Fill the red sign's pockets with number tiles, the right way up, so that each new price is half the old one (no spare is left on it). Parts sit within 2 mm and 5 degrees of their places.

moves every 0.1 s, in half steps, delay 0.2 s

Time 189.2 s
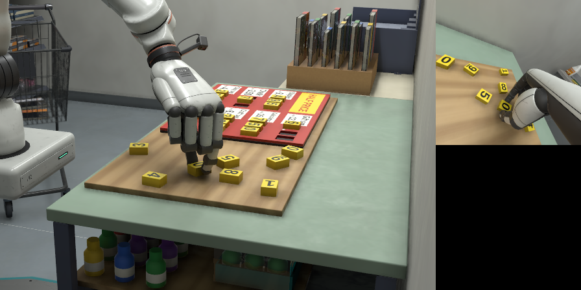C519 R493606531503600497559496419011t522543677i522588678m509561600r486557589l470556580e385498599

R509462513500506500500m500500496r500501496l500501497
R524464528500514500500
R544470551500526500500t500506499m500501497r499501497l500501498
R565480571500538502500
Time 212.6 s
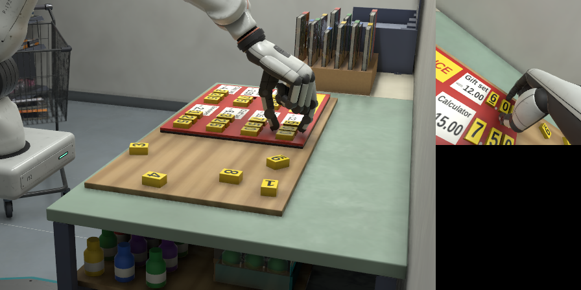C519 R541605589503600499596497472025t521535677i521599678m509563592r486560582l469559574e409507604

R498492500m500499509r500500505l500499504
R498486500m500499505l500499503
R498476500m500500503r500500503l500500502
R496472496m499501502r500500503l501500502
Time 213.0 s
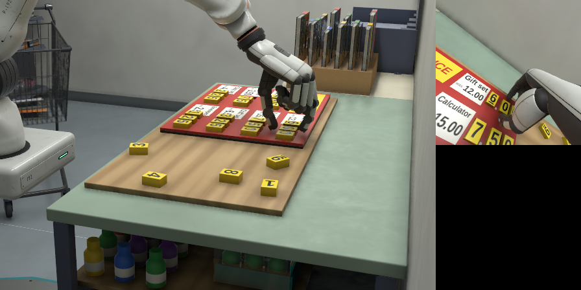C519 R541604589503600499596497472028t521532676i521601678m509561603r486559589l469557581e409507604

R493468481500506498500l501500502
R489470463500516500500r500499502l501499502
R485474433500530500500
R481482406500544500500r500499501
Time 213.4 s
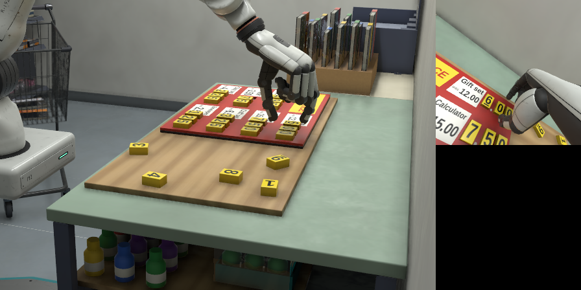C519 R541598587504600499595496469029t521532676i521601678m509561605r486559592l469557583e407506604

R476488390500556500500r500499501
R474492384500562500500r500499501
R475498380498566500500m500500501
R475502380498568502500
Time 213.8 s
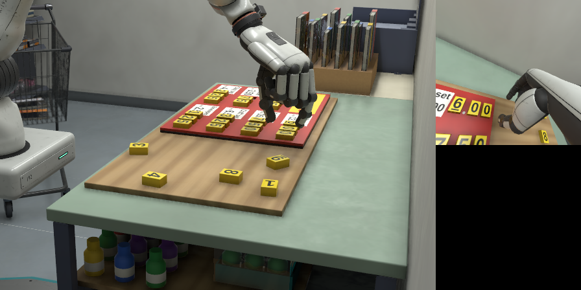C519 R536595567503600499579497438029t521532676i521601678m508562605r486558593l470556584e406505601

R475506382498568502500
R475506380498568502500
R475510382498566502500
R475512382498566502500
